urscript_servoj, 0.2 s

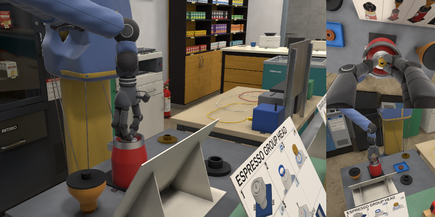R joints 110 49 -126 107 -66 6 -138, 727 -364 187, 0 0 -100, 23 -97 0, 11, tips 0 -17 175, 15 16 177, -15 17 177. Torso joints 735. Base. Camera 1568 -1038 588, -68 68 -28, 71 71 0
servoj([1.9241, 0.8592, -2.2074, 1.8689, -1.1592, 0.1104, -2.4103])
rq_move(237)
set_thumb([0.000, -0.017, 0.175])
set_index([0.015, 0.016, 0.177])
set_middle([-0.015, 0.017, 0.177])
set_torso([0.735])
set_base([0.000, 0.000, 0.0000])

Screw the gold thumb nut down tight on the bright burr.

servoj([1.9053, 0.8697, -2.1745, 1.8648, -1.1815, 0.1042, -2.0093])
rq_move(255)
set_thumb([0.000, 0.021, 0.151])
set_index([0.015, -0.013, 0.162])
set_middle([-0.015, -0.014, 0.161])
set_base([0.000, 0.000, -0.0003])
